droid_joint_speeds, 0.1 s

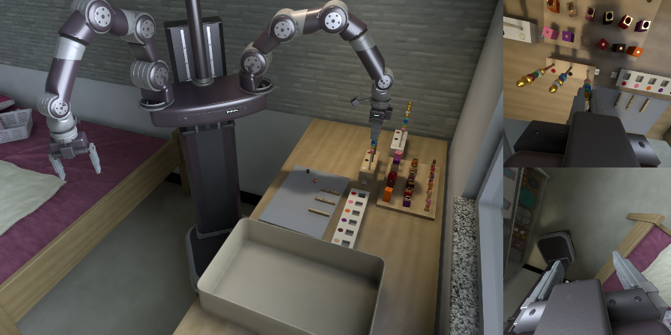R joints 46 5 47 89 0 39 -46, 309 -446 301, 0 0 -100, 0 -100 0, 94. L joints 62 41 26 78 -1 34 -10, 275 589 209, 0 2 -100, 77 -64 -1, 12. Torso joints 820. Base. Camera 1321 -139 951, -79 18 -59, 26 97 -4

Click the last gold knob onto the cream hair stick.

[0.00, 0.00, 0.00, 0.00, 0.00, 0.00, 0.00, 0.00, 0.01, 0.06, 0.01, -0.04, 0.00, -0.03, -0.01, 1.00, 0.000, 0.000, 0.000, 0.00]
